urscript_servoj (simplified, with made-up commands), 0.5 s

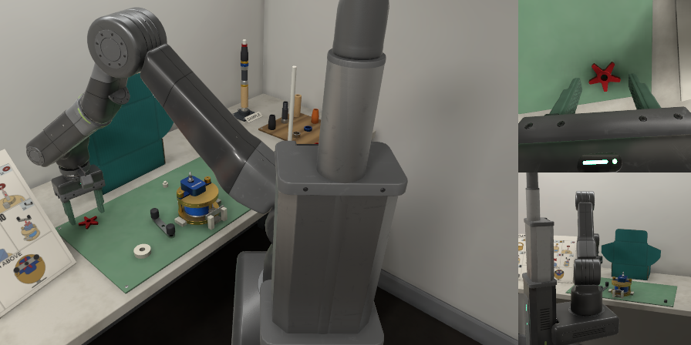R joints -70 56 71 0 53 27, 318 531 33, 0 0 -100, -68 73 0, 66. Torso joints 419. Base. Camera -548 95 703, 85 -1 -53, 0 -100 2
servoj([-1.2273, 0.9756, 1.2456, 0.0047, 0.9172, 0.4711])
rq_move(102)
set_torso([0.419])
set_base([0.000, 0.000, 0.0000])

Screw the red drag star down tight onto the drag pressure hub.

servoj([-1.2258, 1.0066, 1.2470, 0.0047, 0.8845, 0.4702])
